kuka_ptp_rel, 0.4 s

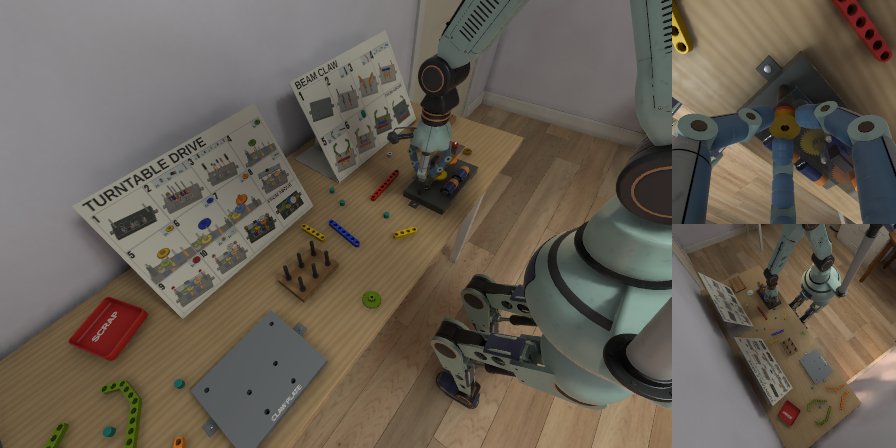R joints 5 15 127 1 27 67, 350 -32 818, 0 0 -100, 29 -96 0, 20, tips 0 -17 145, 16 10 145, -16 8 145. Torso joints 193. Base. Camera 95 562 1355, 46 -46 -76, -76 -65 -6

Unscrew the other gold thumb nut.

PTP_REL {A1 0.01, A2 -0.06, A3 0.09, A4 0.02, A5 -0.11, A6 -46.73}
GRIP(5.3)
